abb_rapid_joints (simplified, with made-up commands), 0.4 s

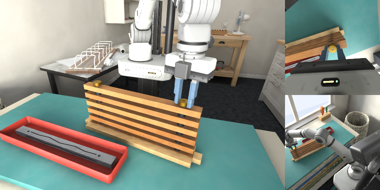R joints -31 48 67 0 66 -130, 639 344 215, 0 0 -100, 32 95 0, 27. Torso joints 546. Base. Camera 1041 370 429, -84 -30 -45, -34 94 1
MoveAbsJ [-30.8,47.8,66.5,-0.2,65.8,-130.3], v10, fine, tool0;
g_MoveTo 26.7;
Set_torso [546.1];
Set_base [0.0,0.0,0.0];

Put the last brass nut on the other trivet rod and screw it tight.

MoveAbsJ [-30.7,47.8,66.7,0.0,65.5,-78.7], v10, fine, tool0;
g_MoveTo 0.0;
